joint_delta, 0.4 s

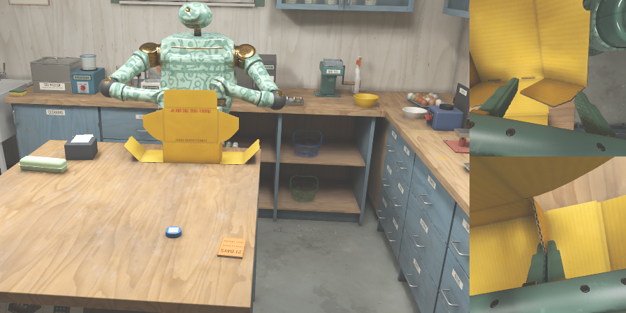R joints 69 35 -86 112 80 -101 109, 453 -120 67, 31 1 -95, 1 -100 0, 3. L joints 54 33 -67 127 109 -137 23, 345 118 101, 7 0 -100, -94 34 -7, 85. Torso joints 384. Base. Camera 2470 197 764, -94 0 -35, -1 100 2

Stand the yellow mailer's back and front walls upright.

R498498500492500505493502 L531499520436508522519499 B500500500
